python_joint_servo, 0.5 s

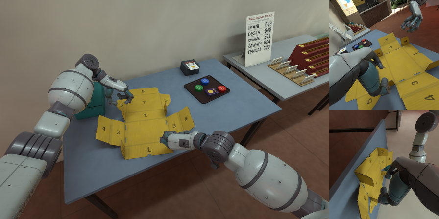R joints 9 44 -27 128 34 -36 -64, 543 -132 126, 83 -2 -56, 2 100 -1, 21, tips 24 30 133, 25 87 135, 9 55 93. L joints 64 15 -31 53 73 -96 -68, 776 112 135, -20 0 -98, 2 100 0, 21, tips 24 -29 134, 25 -87 135, 9 -54 93. Torso joints 550. Base. Head -10 47. Camera 132 -14 749, 67 -12 -73, -17 -98 0
right.servo_j([0.156, 0.770, -0.471, 2.229, 0.587, -0.636, -1.112])
right.gripper.move(0.021)
right.move_thumb(0.024, 0.030, 0.133)
right.move_index(0.025, 0.087, 0.135)
right.move_middle(0.009, 0.055, 0.093)
left.servo_j([1.115, 0.262, -0.548, 0.921, 1.267, -1.683, -1.188])
left.gripper.move(0.021)
left.move_thumb(0.024, -0.029, 0.134)
left.move_index(0.025, -0.087, 0.135)
left.move_middle(0.009, -0.054, 0.093)
torso.move(0.550)
base.move(0.000, 0.000, 0.000)
head.move(-0.175, 0.821)

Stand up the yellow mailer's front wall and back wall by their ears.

right.move_index(0.024, 0.087, 0.135)
left.gripper.move(0.051)
left.move_thumb(0.025, -0.005, 0.153)
left.move_index(0.026, -0.115, 0.155)
left.move_middle(0.007, -0.073, 0.136)
